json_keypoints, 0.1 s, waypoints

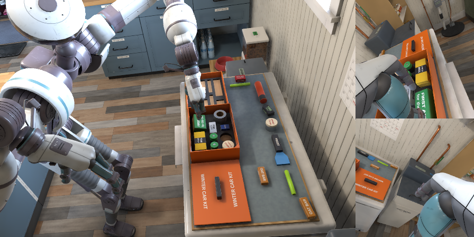R 426 -503 418, 0 -1 -100, 100 0 0, 119, tips 21 -14 152, 30 130 154, 6 130 155. L 585 73 125, -2 3 -100, -50 87 4, 33, tips 21 -21 153, 23 -93 156, 9 -54 92. Base. Camera 801 -865 1018, -22 69 -69, 97 19 -13
{"right": {"points": [425.6, -502.0, 537.9, 356.5, -502.9, 417.7, 495.5, -502.8, 418.1], "thumb": [21.3, -13.6, 151.9], "index": [29.9, 129.6, 153.6], "middle": [5.7, 130.3, 154.5]}, "left": {"points": [587.1, 68.7, 245.1, 571.8, 95.6, 126.2, 598.2, 49.9, 124.2], "thumb": [20.6, -20.6, 153.4], "index": [23.0, -93.3, 156.3], "middle": [8.6, -54.4, 91.9]}, "base": [0.0, 0.0, 0.000]}

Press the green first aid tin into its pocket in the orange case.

{"right": {"points": [426.1, -503.1, 537.6, 356.6, -503.0, 417.6, 495.6, -503.0, 417.6], "thumb": [21.2, -13.5, 151.9], "index": [30.0, 129.5, 153.6]}, "left": {"points": [599.8, 64.6, 244.5, 569.4, 94.8, 128.4, 612.4, 53.0, 121.9], "thumb": [21.1, -15.4, 152.8], "index": [22.0, -99.0, 155.1], "middle": [8.6, -54.6, 92.4]}, "base": [-0.3, -0.2, -0.001]}
